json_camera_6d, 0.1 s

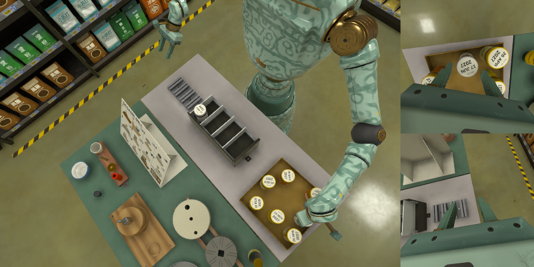R -170 -385 1174, -38 66 65, -64 -69 33, 50. L 413 324 940, 19 45 87, -93 37 1, 66. Base. Camera 1173, -13 -32 -94
{"right": {"position": [-0.170, -0.385, 1.174], "rotation": [-0.665, 0.294, -0.687, -0.643, -0.693, 0.326], "gripper": 0.050}, "left": {"position": [0.413, 0.324, 0.940], "rotation": [0.321, 0.813, -0.486, -0.929, 0.371, 0.007], "gripper": 0.066}, "base": [0.000, 0.000, 0.000]}

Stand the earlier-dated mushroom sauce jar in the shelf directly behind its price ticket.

{"right": {"position": [-0.170, -0.385, 1.174], "rotation": [-0.664, 0.294, -0.687, -0.643, -0.693, 0.326], "gripper": 0.050}, "left": {"position": [0.415, 0.330, 0.956], "rotation": [0.320, 0.814, -0.486, -0.929, 0.370, 0.008], "gripper": 0.066}, "base": [0.000, 0.000, 0.000]}
